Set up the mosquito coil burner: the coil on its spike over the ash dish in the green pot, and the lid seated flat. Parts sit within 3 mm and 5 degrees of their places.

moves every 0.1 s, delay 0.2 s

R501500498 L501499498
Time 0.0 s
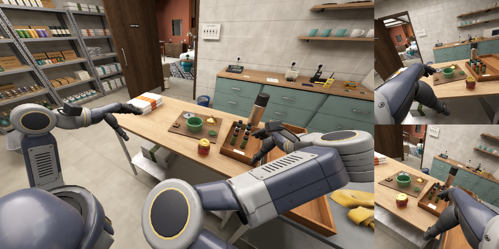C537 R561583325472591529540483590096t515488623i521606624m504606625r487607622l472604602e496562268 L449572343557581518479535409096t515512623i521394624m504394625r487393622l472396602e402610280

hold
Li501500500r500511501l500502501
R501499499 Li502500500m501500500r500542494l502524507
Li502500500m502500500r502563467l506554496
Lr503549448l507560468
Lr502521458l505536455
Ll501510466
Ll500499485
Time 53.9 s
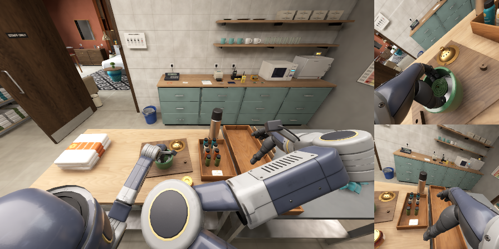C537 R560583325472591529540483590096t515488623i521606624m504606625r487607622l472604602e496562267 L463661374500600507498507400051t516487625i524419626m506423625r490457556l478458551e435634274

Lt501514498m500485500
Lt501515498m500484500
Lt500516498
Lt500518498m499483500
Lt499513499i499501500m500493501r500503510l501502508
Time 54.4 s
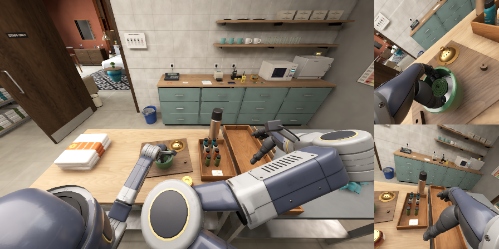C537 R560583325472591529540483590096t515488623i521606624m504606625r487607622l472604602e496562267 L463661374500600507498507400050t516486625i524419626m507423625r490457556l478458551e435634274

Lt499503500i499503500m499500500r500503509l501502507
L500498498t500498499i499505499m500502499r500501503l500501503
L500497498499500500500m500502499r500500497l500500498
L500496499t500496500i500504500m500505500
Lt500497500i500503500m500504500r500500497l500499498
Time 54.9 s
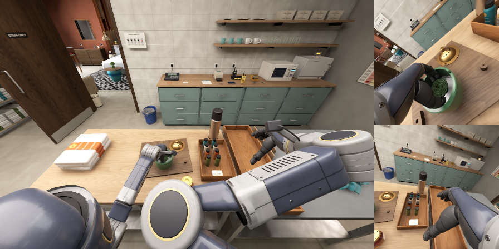C537 R560583324472591529540483590096t515488623i521606624m504606625r487607622l472604602e496562267 L463661374500600508498508400049t516487625i523422625m506424625r490460564l479461557e435634274

L501497498t500498500i500502500m500503500r500499499
L501497498t500501500i500499500m500502500
L501497499r500500502l501501502
Lr500500503l501501503
Lr500500503
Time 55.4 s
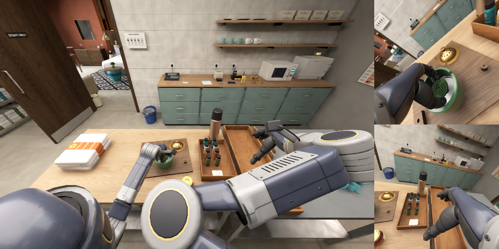C537 R560583324472591529540483590096t515488623i521606624m504606625r487607622l472604602e496562267 L463660374500600507498507400050t516489625i524423625m506425626r490459560l478460554e435634275

L501499498i500501500r500500502l500500502
Lr500500502
hold
Lm500501499
hold
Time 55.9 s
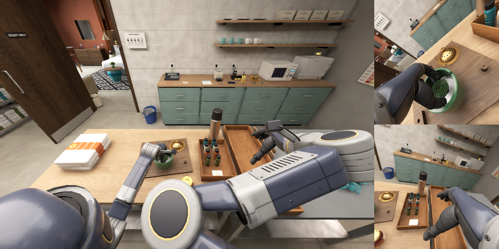C537 R560583325472591529540483590096t515488623i521606624m504606625r487607622l472604602e496562267 L463660374500600507498507400051t516490625i524423625m506426626r490459564l479461558e435634275

hold
hold
hold
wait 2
L500500499
L500501499m500501500
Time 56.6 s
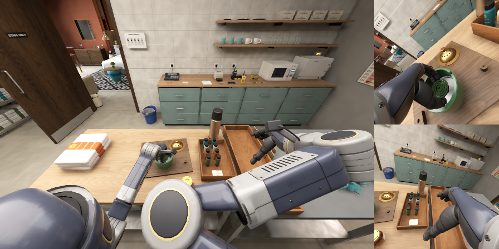C537 R560583325472591529540483590096t515488623i521606624m504606625r487607622l472604602e496562267 L463660374500600507498507400051t516490625i524423625m506425625r490459565l479460558e435634275

Lt500501500i500499500m500499500
Lt500503500i500497500m500498500
L501499498t500504500i500496500m500496500
Lt500506500i500495500m500495500
Lt500507500i500493500m500488500r500500501l500500501
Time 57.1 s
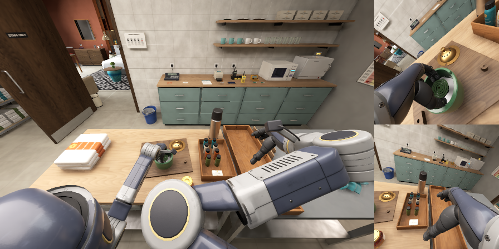C537 R560583324472591529540483590096t515488623i521606624m504606625r487607622l472604602e496562267 L463660375500600507498507400053t516491625i524422625m506424625r490459565l479460558e435634275

Lt499508499m500487500
Lt499508499m500485500
Lt500510499m499485500
Lt500511499m499485500
Lt500512498m499484499
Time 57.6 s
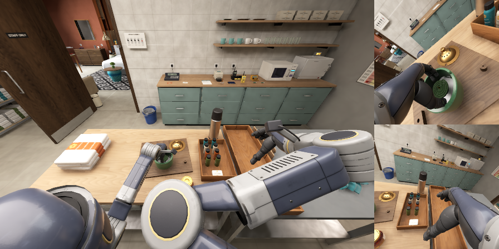C537 R560583325472591529540483590096t515488623i521606624m504606625r487607622l472604602e496562268 L463660374500600507498507400059t515491625i524414625m507421625r490459565l479461559e435634275

Lt500513498m500483500
Lt500514498m500483500
Lt500515498m500485500
Lt500506500i500501500m500495501
L500499498t500499500i500503500m500500501r500500499
L500494498t500495500i500504500m500502500r500500497l501500497
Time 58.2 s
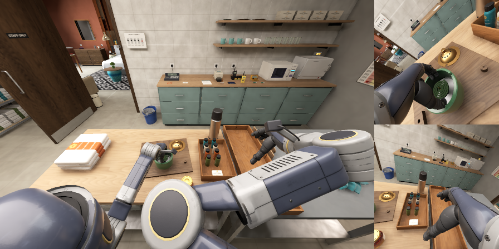C537 R560583325472591529540483590096t515488623i521606624m504606625r487607622l472604602e496562268 L463659375500600508498508400062t515492624i524414625m506415624r490459565l479460559e435634275

L500489499t500495500m500503500e493495507
L500483499t500503500i500497500m500498500r500500502l500500501
L500477499r500500502l500500502
L501473498r500500502
L501477499r500500501l500500501
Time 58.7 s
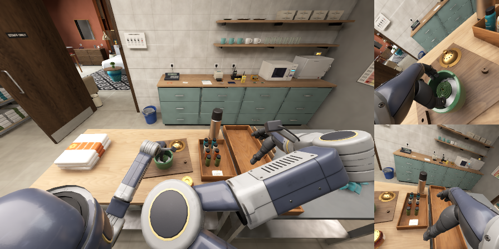C537 R560583324472591529540483590096t515488623i521606624m504606625r487607622l472604602e496562267 L463654374500600507498507400060t515490625i524415625m506415625r491459565l479461558e433633277

L501485499
L501492499
hold
hold
hold
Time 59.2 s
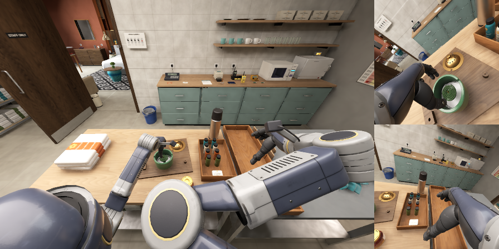C537 R560583324472591529540483590096t515488623i521606624m504606625r487607622l472604602e496562267 L463646374500600507498507400064t515493625i524414625m506414625r490459566l479461559e431630281

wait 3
L503499504501499500500t500493500i500509500m500508500
L507499511502498500500t500489500i500512500m500512500
L512499521504496500500t500489500i500512500m500512500
L517499531505495501500t500492500i500505500m500505500
L521499540506494501500t500497500i500502500m500503500e506484534
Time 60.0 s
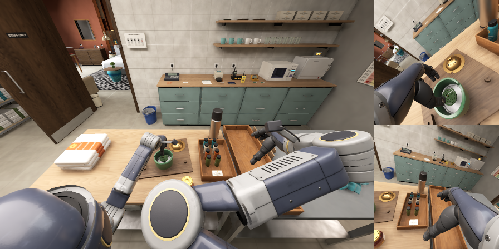C537 R560583325472591529540483590096t515488623i521606624m504606625r487607622l472604602e496562268 L465646378500600509501509400047t515485625i524423625m506423625r490459566l479461559e431630284

L524499544507492501500t500500499i500501500m500501500e511481537
L525500545508492501500t500496499i500504500m500504500r500500499l500500499e517481536
L524503543508492500500t500497500i500501500m500501500r499500500l500501500e521482532
L519511534508493500500t500493499i500502499m500502499r500500498l500500499
L514518523508493501500t500501500i500498500m500498500r500500501l500500501
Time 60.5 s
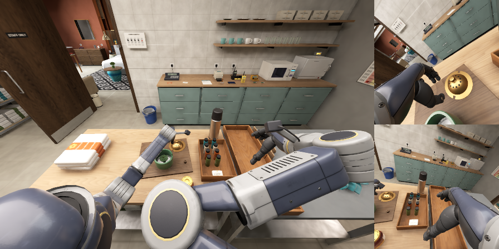C537 R560583324472591529540483590096t515488623i521606624m504606625r487607622l472604602e496562267 L477646402496598520513520403035t515479624i524429625m506429625r490459565l479461559e437621301

L507519511506495501500
L503514503504497500500
L500508499
hold
hold
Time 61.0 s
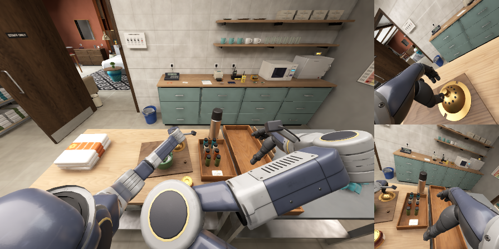C537 R560583324472591529540483590096t515488623i521606624m504606625r487607622l472604602e496562267 L482654411493596528522529407036t515478624i524427625m506427625r490459566l478461560e445618307

hold
hold
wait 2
L500504498
L500510498
L501514498
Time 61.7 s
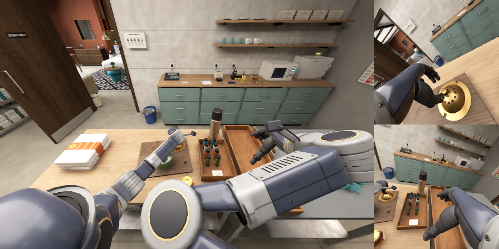C537 R560583324472591529540483590096t515488623i521606624m504606625r487607622l472604602e496562267 L482655411493596529522529407036t515478624i524427625m506427625r490459566l478461560e445618307

L501514498500499501500
L501513498
L501509498
L500505498
hold
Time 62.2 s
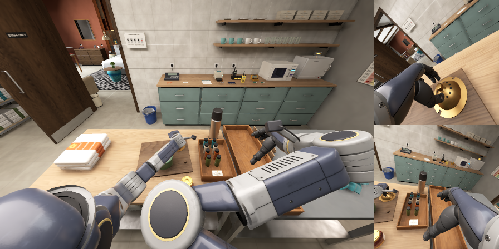C537 R560583324472591529540483590096t515488623i521606624m504606625r487607622l472604602e496562267 L482662411492596528523529407036t515479624i524427625m506427625r490459566l478461560e446619306

hold
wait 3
L501498499
hold
L500498499
hold
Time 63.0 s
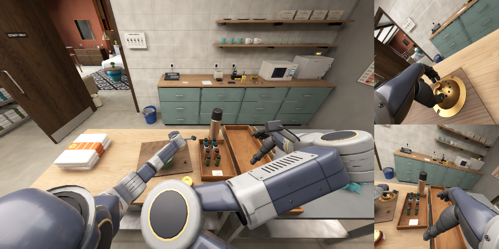C537 R560583324472591529540483590096t515488623i521606624m504606625r487607622l472604602e496562267 L482663411492596528523529407036t515479624i524427625m506427625r490459566l478461560e447619306

hold
Lt500497500i500504500m500504500
Lt500496500
Lt500496500i500505500m500505500
Lt500497500i500505500m500505500
Lt500497500i500505500m500505500
Lt500497500i500505500m500505500
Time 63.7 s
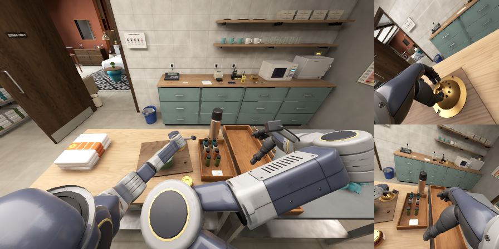C537 R560583324472591529540483590096t515488623i521606624m504606625r487607622l472604602e496562267 L482663411492596528523529407027t515475624i524432625m506432625r490459566l478461560e447619306

Lt500497500i500505500m500505500
Lt500497500i500505500m500505500
Lt500496500i500499500m500505500
Lt500501500m500505500
Lt500495499i499505499m500502499r500500499l501500499
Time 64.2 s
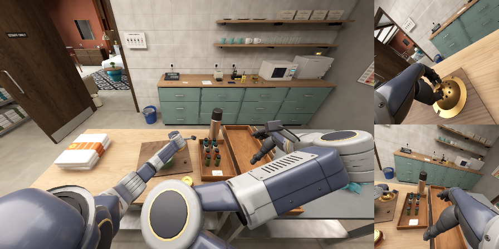C537 R560583324472591529540483590096t515488623i521606624m504606625r487607622l472604602e496562267 L481663411492596528523529407017t515471624i524438626m506440626r490459566l478461560e447619306

Lt501489497i499508498m500504497r500500497l501500497
Lt500492498i499506499m500502498
Lt500491497m500503498r500500497l501500497
Lt501490497i499506498m500504498r500500497l501500497
Lt501489497i499507498r500500497
Lr500500497l500500498
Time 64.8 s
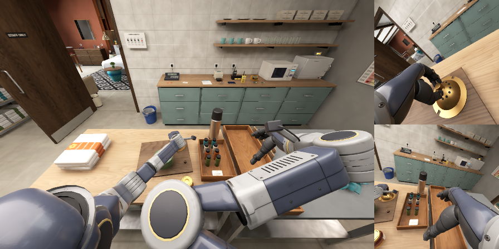C537 R560583324472591529540483590096t515488623i521606624m504606625r487607622l472604602e496562267 L482663411492596528523529407015t515470624i524439626m506441625r490460563l479461557e447619306

L501497499m499504498r500500497l500500498
L501493498l500500498
L501487498501501500500r499499498l500499498
L500478498500503500500
L500469498500507500500e489494503
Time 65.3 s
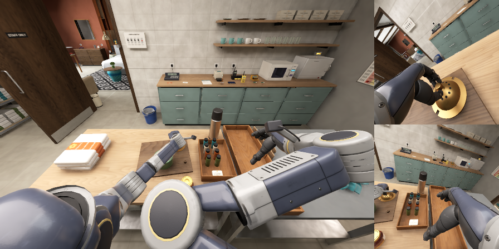C537 R560583324472591529540483590096t515488623i521606624m504606625r487607622l472604602e496562267 L482662411492596528522529407015t515470624i524439626m506441624r491460558l479461553e446619306

L500460499500512500500t501488497i499508498r500499499l500499499e483493503
L499456497500515500500t502486496i499508497m500505498e481492503
L497457493500517500500t502484496i498509497m500506498r500499499l500499499
L494462488500518500500t502485495r500499499
L490472480500518500500m500505498
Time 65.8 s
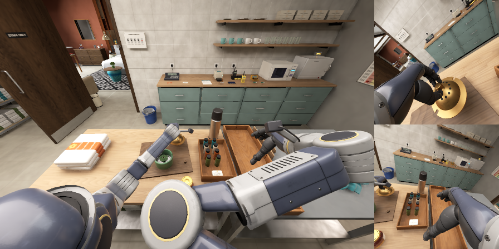C537 R560583324472591529540483590096t515488623i521606624m504606625r487607622l472604602e496562267 L482643410498596530504530405014t515469624i524439626m506442624r490458557l478459551e439617306

L487480473500518500500i498510497r500499499
L483489465500518500500e473507475
L480495460500518500500e474510469
L478498457499517500500e478511466
L478499457499517500500e482510466
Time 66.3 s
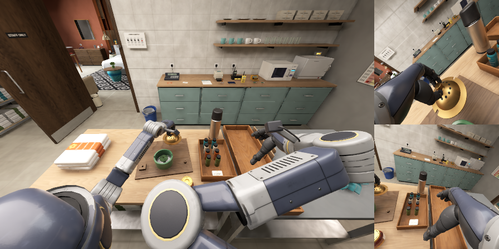C537 R560583324472591529540483590096t515488623i521606624m504606625r487607622l472604602e496562267 L475632397508595529472530409014t515469624i524439626m506442625r490457556l478458551e426619298

L481500460499516500500e486507469
L484500465499514499500
L488500475499511499500
L493500484499507500500
L498501492
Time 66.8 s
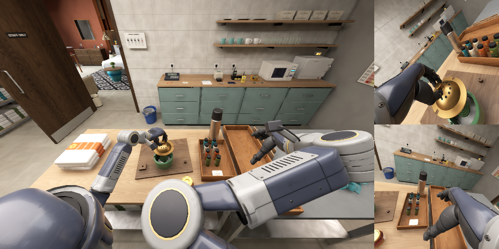C537 R560583324472591529540483590096t515488623i521606624m504606625r487607622l472604602e496562268 L465631378515595526449530420014t515469624i524439626m506442625r490457556l478458551e418624280

L500500497
hold
hold
hold
hold
L500499498
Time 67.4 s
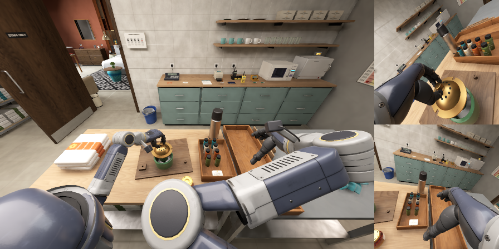C537 R560583324472591529540483590096t515488623i521606624m504606625r487607622l472604602e496562267 L463632375517596524444529423014t515469624i524439626m506442625r490457556l478458551e417625277

L500500498
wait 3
Lt503485496i498511496
hold
hold
L500503498500499499500
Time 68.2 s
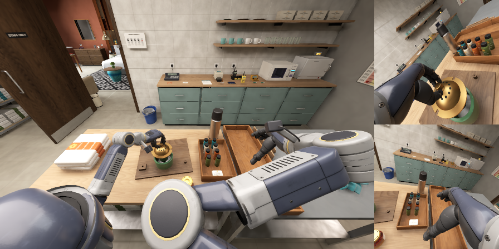C537 R560583324472591529540483590096t515488623i521606624m504606625r487607622l472604602e496562267 L463632374517596524444529423014t515469624i524439626m506442625r490457556l478458551e417625277

L500509498
L500516499499498498500
L500521499499497496500
L500518499m500504499
L500512498500499499500
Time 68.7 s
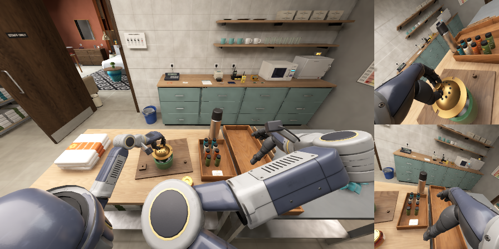C537 R560583324472591529540483590096t515488623i521606624m504606625r487607622l472604602e496562267 L463636374518595523446530421014t515469624i524440626m506442624r490457556l478458551e419627275

L500509498
L500509498
L501508498e500501498
L501506499e499500498
L500502499
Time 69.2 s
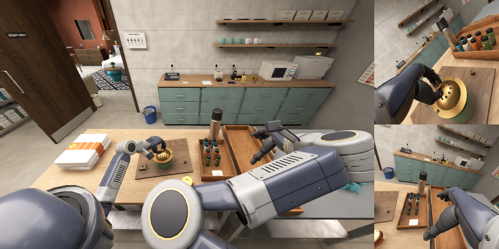C537 R560583324472591529540483590096t515488623i521606624m504606625r487607622l472604602e496562267 L462645374521595524448531420014t515470624i524439626m506442625r490457556l478458551e423630271

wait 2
L501501499t502489497i498509497m500503499
Lt501496499i499503499m500501499
Lt500501500i500499500m500499500
Lt500502500i500498500m500498500
Lt500504500i500497500m500497500
Lt500505500i500496500m500496500
L501500498t500509500i500493499m500490500r500502504l500501504
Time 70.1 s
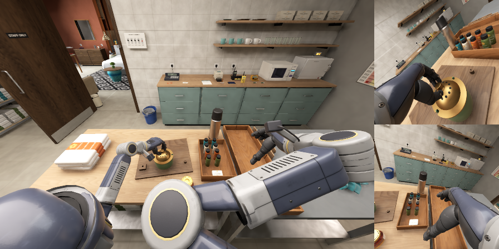C537 R560583325472591529540483590096t515488623i521606624m504606625r487607622l472604602e496562268 L462646375520595524448531420017t515470624i524437626m506441625r490457556l478458551e423630271

Lt500509500m500492500r500501504l500501503
Lt500507501i500497500r500502507l501502505
Lt500501500l500500503
L501498499t500496500r500500503l500500503
L501494499r500500502l500500502
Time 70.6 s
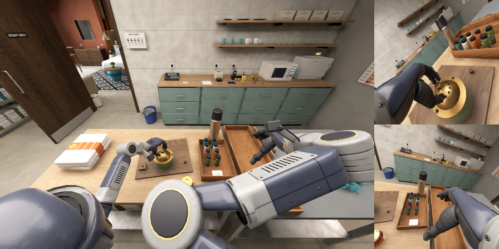C537 R560583325472591529540483590096t515488623i521606624m504606625r487607622l472604602e496562267 L462647374520595523448531420034t515479624i524430625m506431625r490459559l478460554e423630271

L500488499t500503500i500495499m500494500r500500502
L499479498501499500500t500513500i500486499m500486500r500500502l500500501
L496472497t500514500i500486500m500486500l501500501
L487470496502500501500r500500501
L477472494503500501500
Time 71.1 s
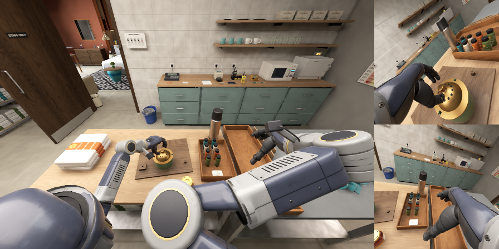C537 R560583325472591529540483590096t515488623i521606624m504606625r487607622l472604602e496562267 L462643375520595524448531420038t515480624i524427625m506427625r490460565l478460558e422629272

L470479493502499501500l500501501e486493496
L470485493502499501500e487494494
L478490495
L487494496
L495497498
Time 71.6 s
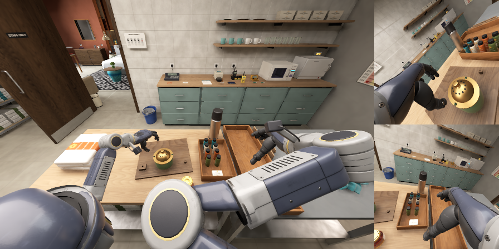C537 R560583325472591529540483590096t515488623i521606624m504606625r487607622l472604602e496562268 L450629372518594528449534421062t515492624i524415625m506415625r490460566l479461559e415626271

hold
hold
L500499498
hold
hold
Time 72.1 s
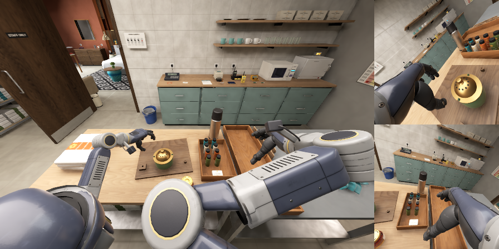C537 R561583325472591529540483590096t515488623i521606624m504606625r487607622l472604602e496562268 L446628372518594528449534421062t515492624i524415625m506415625r490460566l479461559e414625271

hold
hold
hold
hold
hold
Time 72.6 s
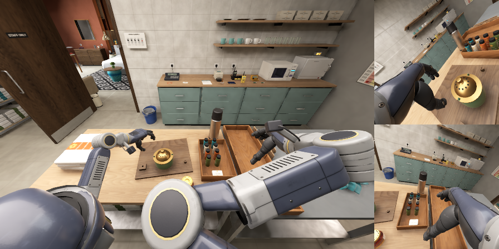C537 R560583325472591529540483590096t515488623i521606624m504606625r487607622l472604602e496562268 L446628372518594528449534421062t515492624i524415625m506415625r490460566l479461559e414625271

hold
hold
hold
hold
hold
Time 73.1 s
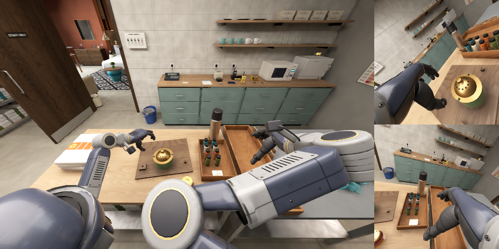C537 R560583325472591529540483590096t515488623i521606624m504606625r487607622l472604602e496562268 L446628372518594528449534421062t515492624i524415625m506415625r490460566l479461559e414625271

done
